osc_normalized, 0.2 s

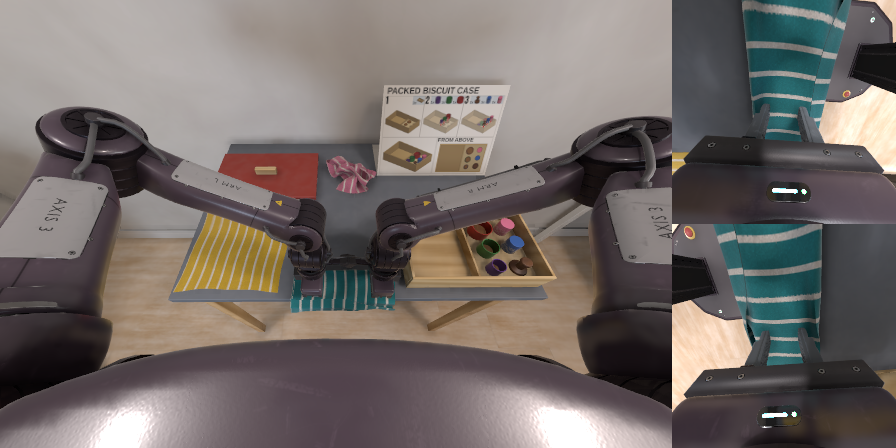R 330 -108 14, 0 0 -100, 100 -2 0, 40. L 333 54 14, 0 0 -100, -100 2 0, 40. Base. Head 0 56. Camera 126 0 627, 56 0 -83, 0 -100 0

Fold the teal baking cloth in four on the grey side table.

[-0.009, -0.001, 0.000, 0.000, 0.000, 0.000, 0.28, -0.010, 0.004, 0.000, 0.000, 0.000, 0.000, 0.27, 0.000, 0.000, 0.000, 0.000, 0.000]
